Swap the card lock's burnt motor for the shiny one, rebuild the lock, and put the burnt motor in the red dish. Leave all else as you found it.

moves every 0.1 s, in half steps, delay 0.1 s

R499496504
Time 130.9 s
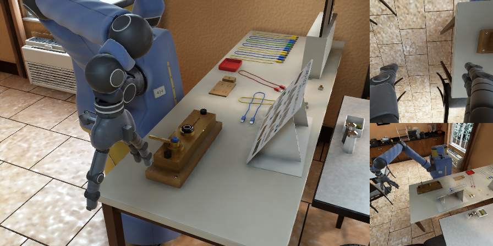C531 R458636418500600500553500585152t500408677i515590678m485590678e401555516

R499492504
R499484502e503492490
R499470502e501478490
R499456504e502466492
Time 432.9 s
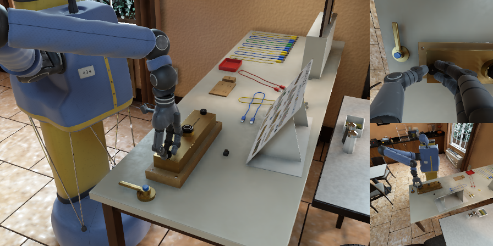C531 R481675496500600500555500583013t500481677i515517678m485517677e382558463

R500496506498596499500e503518490
R501496504500578500500
R501496504500540500500
hold
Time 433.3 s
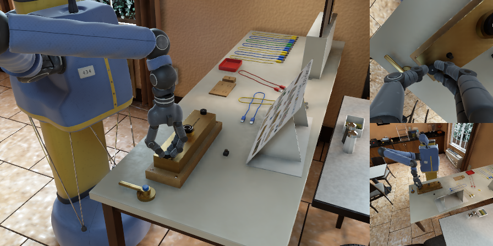C531 R481675497500600500595500531012t500481677i515515678m485518677e382561461

hold
R501496502500526500500e500476515
R501496504500550500500t500514495i500492497m500493498e500474515
R503494505498538499500t500515494i500491496m500491497
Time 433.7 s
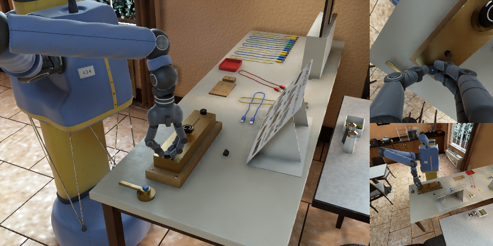C531 R481675497500600500598500519012t500482676i515516678m485518677e382560462

hold
hold
hold
R501496502501528498500
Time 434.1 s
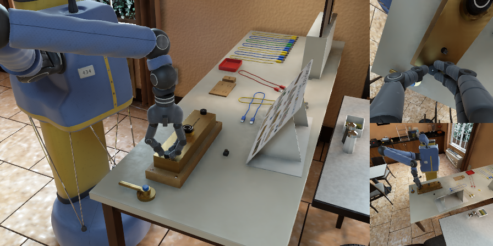C531 R481675497500600499600500502012t500482676i515515677m485518677e383558463

R501496502501550498500
R501494502500538500500e499508496
hold
hold
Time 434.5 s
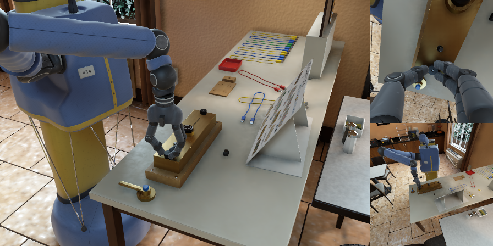C531 R481675497500600500598500480012t500482676i515515677m485518677e382560462

hold
R501496502500528500500
R503496503500552500500
R501494502499540498500
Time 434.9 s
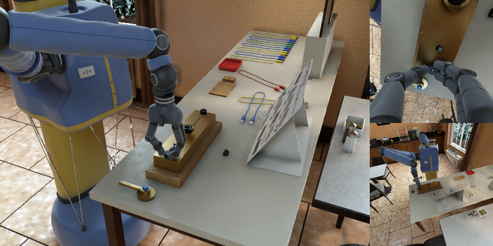C531 R481675497499600500596501471012t500482676i515515677m485518677e383560462

Re496500499
hold
R502496501
R502496501500506500500
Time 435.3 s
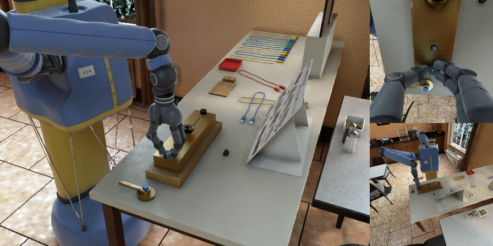C531 R481675497500600499589500455012t500482676i515515677m485518678e382561462

R502494501500528500500
R502494501500548500500
R502496501500538500500
Ri500494498m500488496
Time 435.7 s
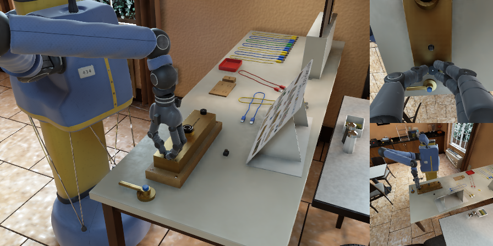C531 R481675498500600500580500440012t500482676i515514677m485519678e383562461

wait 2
Rt500508497i500498499m500493498
Rt500501500i500500499m500499500
Rt500499500i500502500m500501500
Rt500498500i500503500m500503500
R498496499t500497500i500505500m500504500
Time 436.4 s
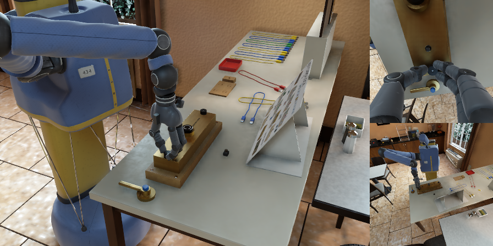C531 R482675498500600500576501435015t500480677i515513677m485521678e383563461

Rt500493499i500511500m500507500
Ri500513501m500504500
Rt500496500i500513501m500501500
Ri500505501
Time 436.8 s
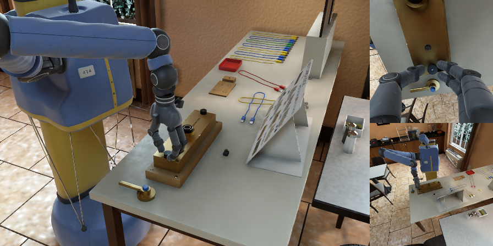C531 R481674497500600500576500435029t500473676i515524677m485527678e383563461

Ri500500501
R501488502i500498500e495484509
R499472502i500498500e491458522
R499456504498492499500t500496500i500503500m500504500e487450528
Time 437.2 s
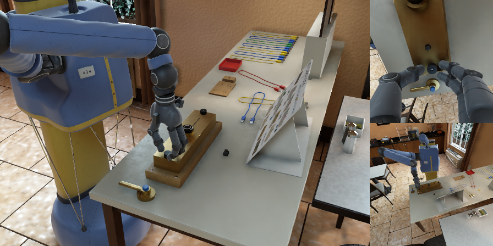C531 R481674497500600500576500435031t500473677i515527678m485526678e382561462

R499446504500478500500e485458523
R491452489500462500500e476472511
R477468466500450500500e462484501
R465484452500442500500e454494494
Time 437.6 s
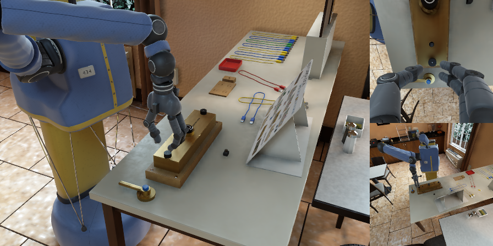C531 R481664496500600500585500448037t500469677i515529678m485529678e379551467

R459492444500440500500e449500491
R459496442499442502500e450502491
R457498441499442502500e452502492
R460504446499440502500e457504491
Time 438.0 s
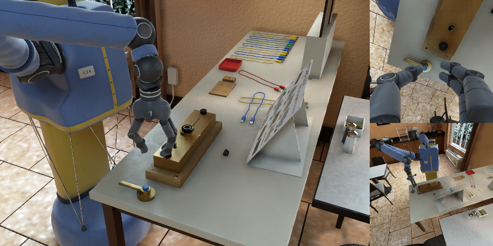C531 R471662482500600500600500494038t500469677i515530678m485530678e367550465

R466514454498440499500e465508491
R475530465498442499500e480514490
R484544478499442502500e495518488
R491556489499440502500e506522487
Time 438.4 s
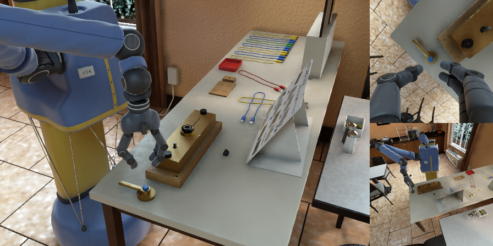C531 R465667473500600500593500538038t500469677i515530678m485530678e359551464

R497566497498440499500e510544474
R499562504498452499500e509558465
R497554503500468500500
R499534502500484500500
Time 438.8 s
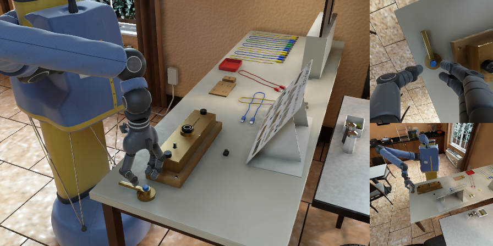C531 R464682472500600500571500570038t500469677i515530678m485530678e361559459

R501512504
R501498504
hold
hold
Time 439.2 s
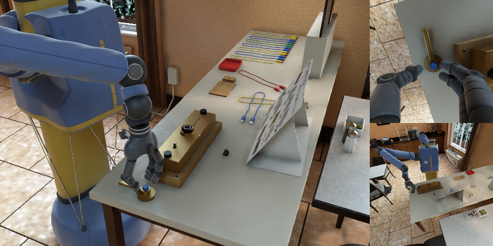C531 R464685472500600500568500574038t500469677i515530678m485530678e362562457

R501512502t500501500i500499500m500499500
R503524505
R502528507
R502524507
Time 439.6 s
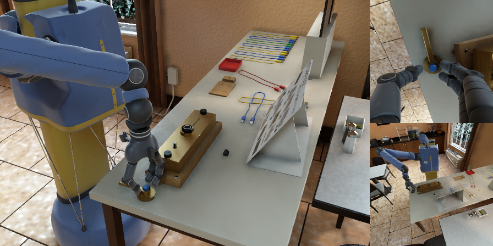C531 R464688472500600500568500573037t500469677i515529678m485529678e363564457

R501520504
R501516504
hold
R499500502
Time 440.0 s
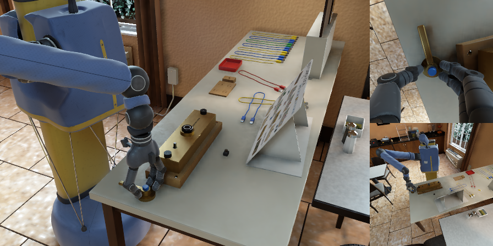C531 R464693472499600500568500573036t500470677i515529678m485529678e365567455

R499500502t500505500i500496500m500496500
Rt500513500i500488500m500488500
Ri500488500m500488500
Rt500504498i500496499m500497499
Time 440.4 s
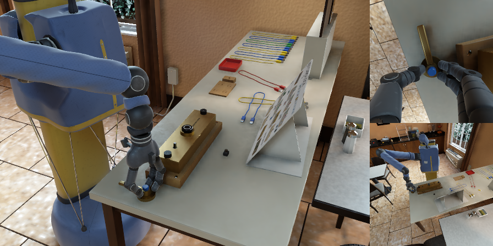C531 R464693472500600500568500573023t500476677i515522678m485522678e365567455

Rt500504497m500500498
Rt500510497i500493498m500494498
hold
Rt500511497i500492498m500493499
Rt500512496i500491498m500492498
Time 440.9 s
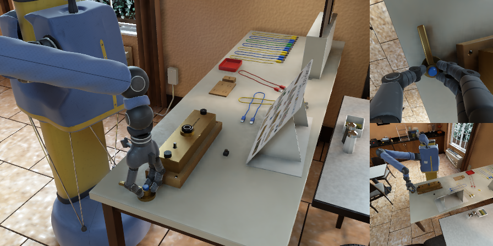C531 R464693472500600500568500573021t500477677i515521678m485521678e365567455

R499496502
R499482502t500513495i500491497e495494503
R499464502t500514495i500490497m500491497e489482507
R501444504e486474512
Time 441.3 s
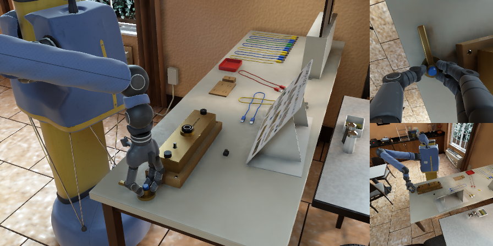C531 R464691472500600500568500573019t500478677i515521678m485520678e365566456

R501430504t500514495i500489496m500490497e483470514
R501414504e482464518
R504402507t500515494i500487495m500489496e485458523
R517406526t500516493m500488496e503458526
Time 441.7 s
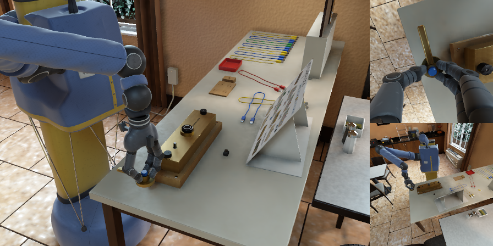C531 R464676473500600500568500573019t500479677i515520678m485520678e361559459

R529424549e525462527
R544454570t500518493i500486495m500487496e547472523
R553480581e561484519
R555496588t500519492i500485494m500486495e569490519
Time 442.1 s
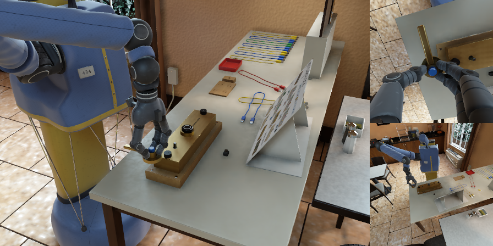C531 R472662484500600500568500573018t500479677i515520678m485519678e365550465

R553498587e568492518
R550496584t500520492i500483494m500485495e566494518
R547498579e561498519
R535506557e545504511
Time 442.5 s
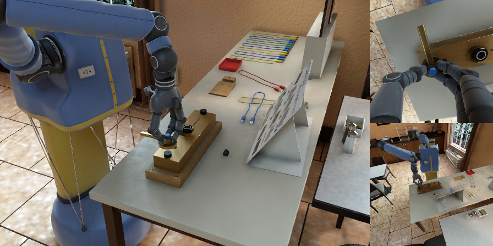C531 R483662502499600499568501573018t500479677i515520678m485519678e381547470

R521512536
R507506517
hold
R499496502
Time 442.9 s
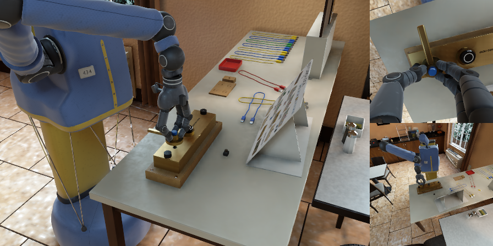C531 R487665508499600500568501573018t500479677i515520678m485519678e388547473

hold
R501498502
R503504503500508500500
R503510503501516502500
R503510503
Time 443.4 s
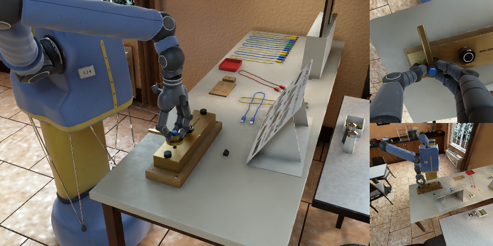C531 R487665508500600500570500572018t500479677i515520678m485519678e389548472

R501508502500504500500
R499508504
R499508504
R499512504
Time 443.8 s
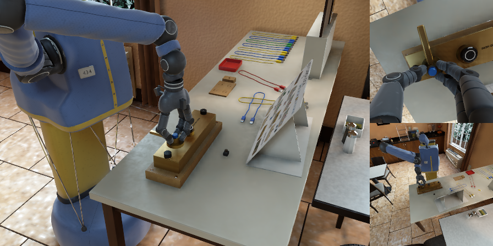C531 R488668508499600500573500568018t500479677i515520678m485519678e390550471

R499514504
R499512502
R499506502
R499502504
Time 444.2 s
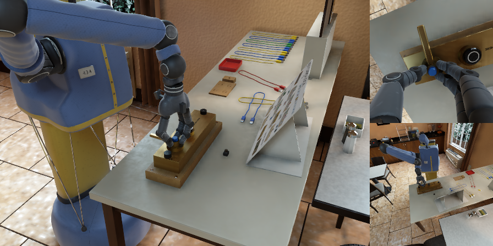C531 R488671508499600500573500568018t500479677i515520678m485519678e391552470

hold
hold
hold
R501498502500496500500
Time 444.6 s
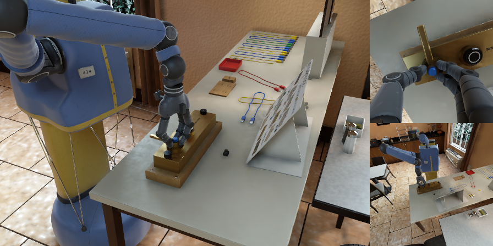C531 R487672508499600500573500568018t500479677i515520678m485519678e391552470

R501498502500492500500
R499498502500490500500
R499498502500490500500e503496503
hold
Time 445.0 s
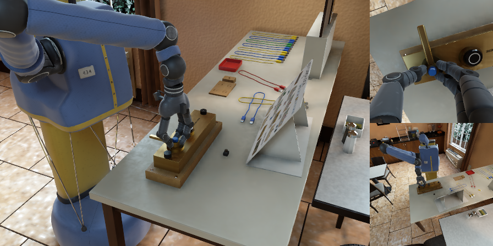C531 R488672508499600500570500571018t500479677i515520678m485519678e391552470

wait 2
R501500504t500510496i500491497m500493497
Rt500499500i500499500m500499500
Rt500498500i500502500m500502500
Rt500498500i500503500m500503500
